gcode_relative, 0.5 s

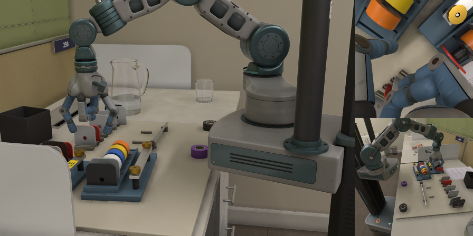R 527 140 111, 0 0 -100, 95 31 0, 76, tips 0 -45 157, -17 0 123, 0 50 157, 22 0 94. Base. Camera -241 1024 480, 47 -84 -29, -87 -48 -1

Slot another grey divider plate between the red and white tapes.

G91 G1 X77.0 Y-67.3 Z-5.0 A0.0 B0.1 C-2.5 S76.1
